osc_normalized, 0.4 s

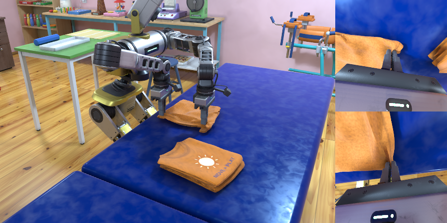R 271 -169 41, 0 0 -100, 9 -100 0, 4. L 462 -151 41, 0 0 -100, 10 -100 0, 4. Base. Camera 924 -1173 615, -48 77 -43, 85 52 -1

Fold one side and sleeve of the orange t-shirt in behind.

[0.004, 0.067, 0.171, -0.012, 0.000, -0.001, 0.91, 0.002, 0.067, 0.174, 0.000, 0.000, 0.000, 0.91, 0.000, 0.000, 0.000]
